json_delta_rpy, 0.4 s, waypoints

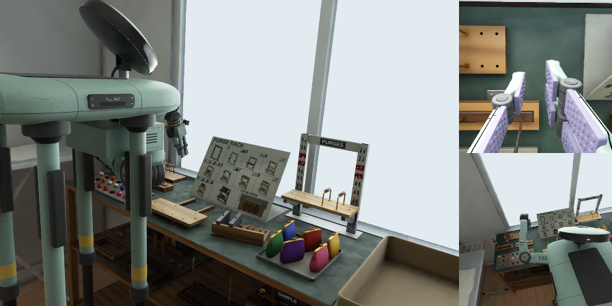R 704 299 958, 34 -2 -94, -1 -100 2, 21. Base. Camera -483 -876 1354, 78 58 -23, 61 -79 6

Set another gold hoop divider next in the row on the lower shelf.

{"arm": {"position": {"x": 49.8, "y": 142.4, "z": -69.1}, "rotation": {"roll": 0.8, "pitch": -0.2, "yaw": 0.3}}}
